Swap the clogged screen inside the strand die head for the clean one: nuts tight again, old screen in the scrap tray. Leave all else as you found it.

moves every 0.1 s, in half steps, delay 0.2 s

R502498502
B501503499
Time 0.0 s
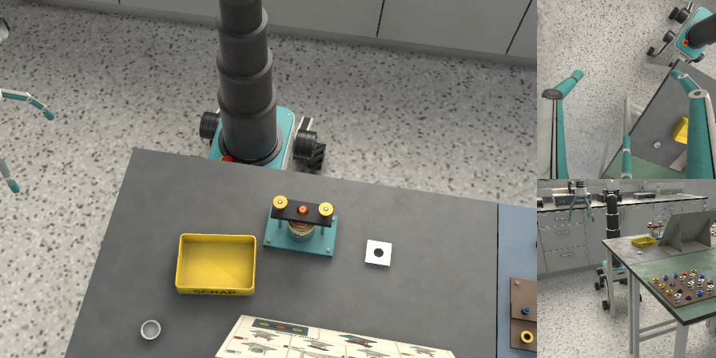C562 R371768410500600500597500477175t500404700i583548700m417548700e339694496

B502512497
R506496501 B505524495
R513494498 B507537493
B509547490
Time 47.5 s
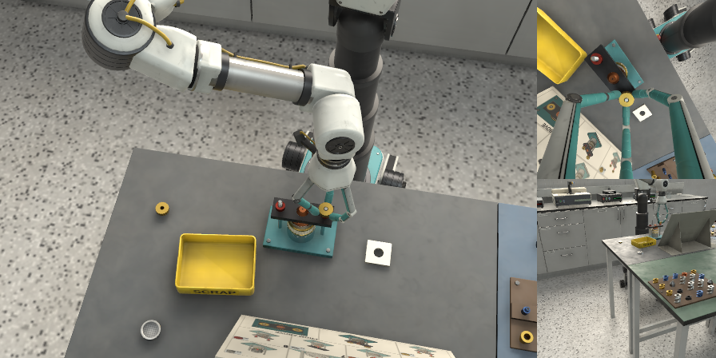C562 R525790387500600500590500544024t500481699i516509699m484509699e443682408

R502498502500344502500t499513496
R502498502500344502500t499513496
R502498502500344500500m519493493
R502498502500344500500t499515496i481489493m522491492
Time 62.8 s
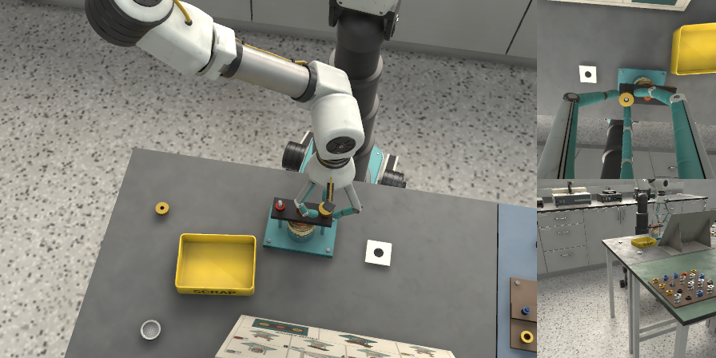C562 R525790387500600500433500575034t500477699i521512699m481512699e450666404

R502498502500666500500i501501500
R502498502500666500500t500498501m498500500
R502500502500666500500
R502498500500666500500e481546513
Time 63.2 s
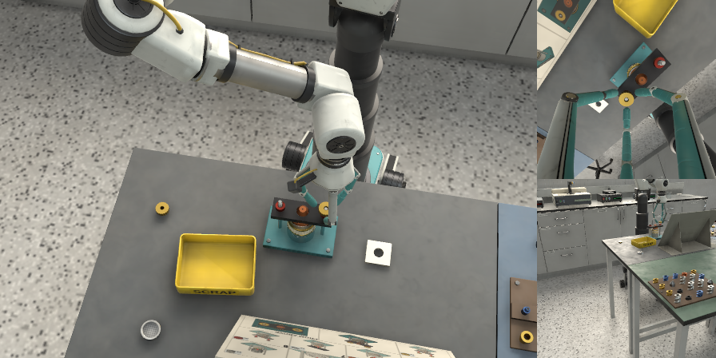C562 R525790387500600500517500599038t500475699i522513699m478513699e446673406

R504500501500666500500
R502498500500666500500
R504498501500666500500
R502498500500666502500e483546515
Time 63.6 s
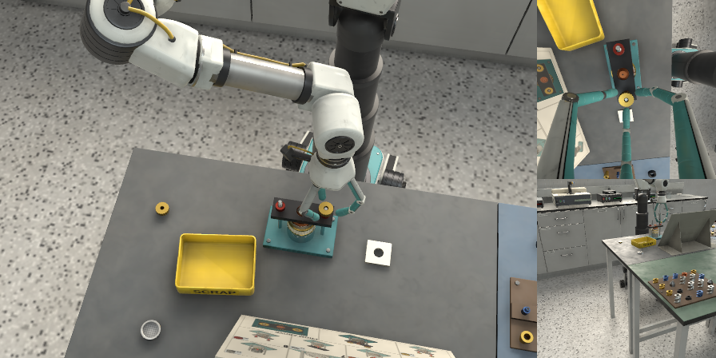C562 R525790387501600500587500548039t500474700i523513699m477513699e443681408

R502500502500666500500
R504500503500666500500
R502498502500666500500e487546518
R502498502500666500500
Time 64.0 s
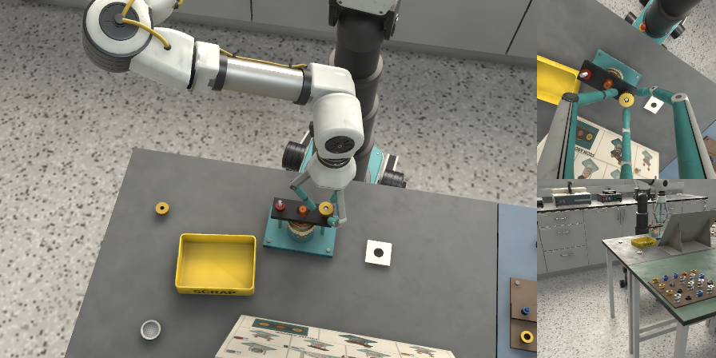C562 R525790387500600500592500462039t500474700i523513699m477513699e441689411

R502498500500666500500
R504498501500664500500
R502500500500664500500e492550521
R502500500500666500500
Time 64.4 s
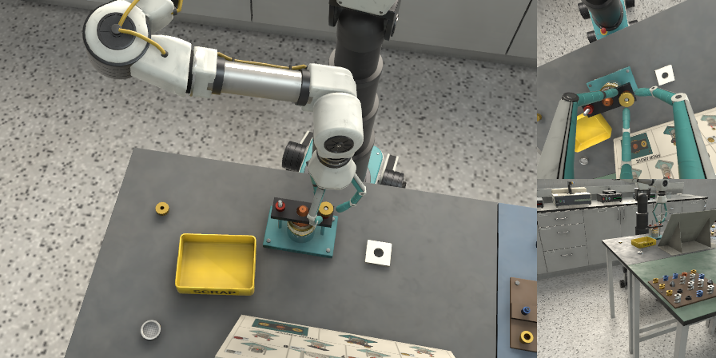C562 R525789387500600500528500404039t500474700i523513699m477513699e440697413

R502498500500666500500t500502500i498499500m502499500
R502498502500666500500t500504499i496498499m504498499e496552524
R502498502500658500500t500509497i489494497m511494497
R502498502500618500500t500504500i497499500m502499500
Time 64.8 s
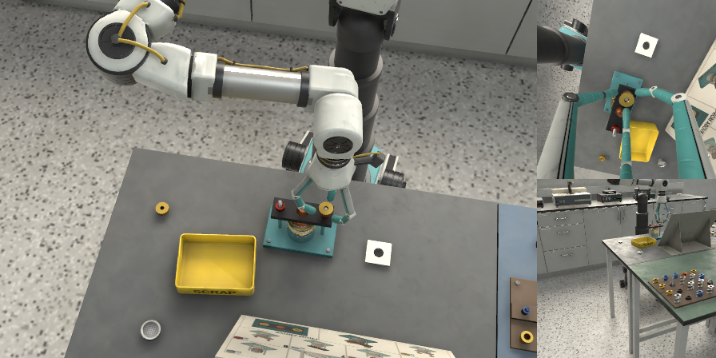C562 R525790387500600500442500418036t500476699i521512699m479512699e439705417

R504498503500574502500t500502501i502501501m502499501
R504498501500538502500t500502500i495498499m503497500
R502500500500510502500t500509496i485492495m513492495
R502500500500460500500t500508497i486492496m511494496
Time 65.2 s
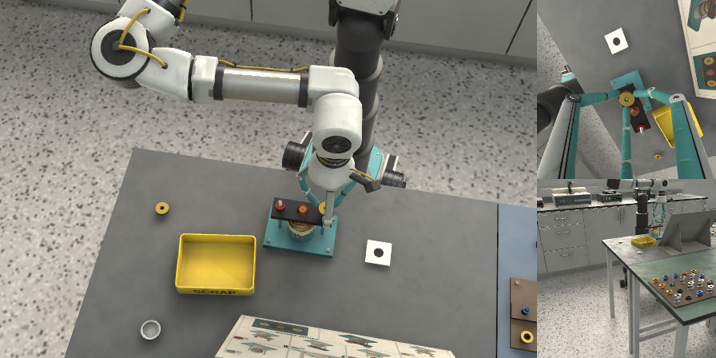C562 R525789387500600500409500458028t500480699i519511699m483510699e439710419

R502498500500408500500t500510497i486492495m513493495e494464489
R504498501500366500500t500510497i485491495m515493495
R504498501500346500500
R504498503500340500500e497446481
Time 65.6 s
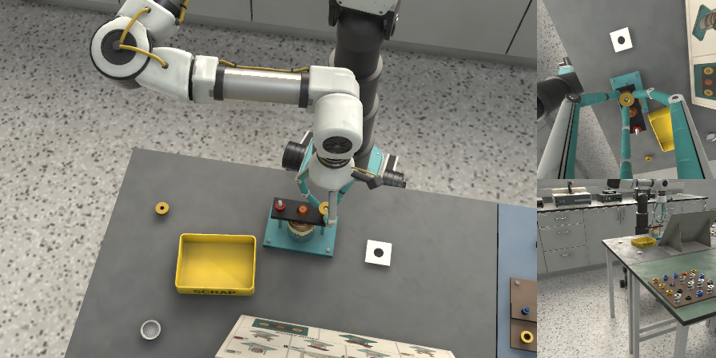C562 R525790387500600500429500429025t500481698i516510698m484508698e439707417

R502498502500338500500t500511497i485490494m517493494
R502496502500336500500t500510497i487490495m516494495e499442482
R502496502500336500500t500512497i484489494m518492494
R504498503500336500500t500513496i483488493m520491493
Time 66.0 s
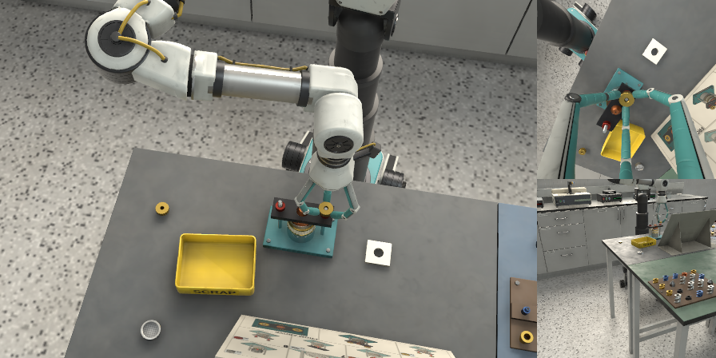C562 R525790387500600500508500400025t500482698i516510698m483508698e439699414

R504498501500336500500i481487492m521490492e507446483
R504498501500336500500t500515495i479486491m523489491
R504498503502336502500
R504498503500336502500
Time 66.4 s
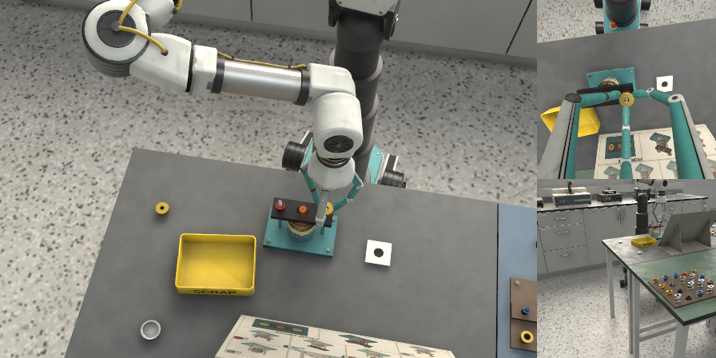C562 R525790387501600499583499444024t500482698i516509698m484508698e441690411

R502496502500336500500m524490491e513448486
R504496503500336500500
R502498502500336500500
R502498502500336502500
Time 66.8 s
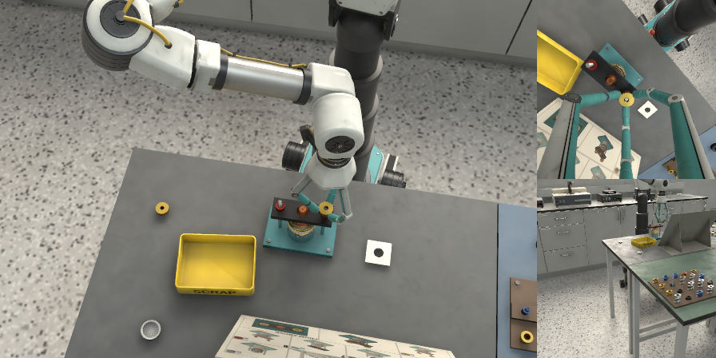C562 R525790387500600500596500528024t500482698i516509698m484508698e443682408

R502496502500336502500e519450487
R502498502500336502500
R502498502500336500500
R502496502500336500500
